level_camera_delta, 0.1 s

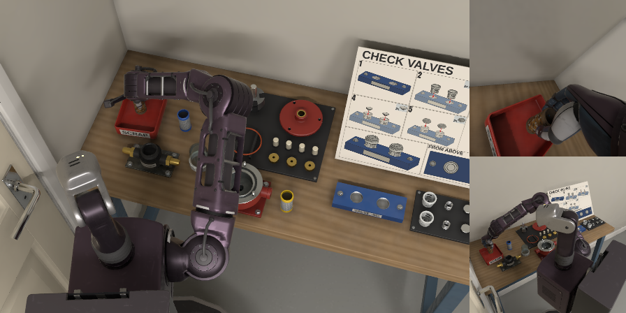R -311 1345 971, 0 100 0, -28 0 96, 24, tips 12 20 104, 18 57 105, 3 57 106, -11 50 102, -23 52 92. Base. Camera 1425, -4 86 51, 100 4 0

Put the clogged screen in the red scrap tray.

R501517499500500500485t501517495i499490497m500493498r500500500l500500500 B500500500
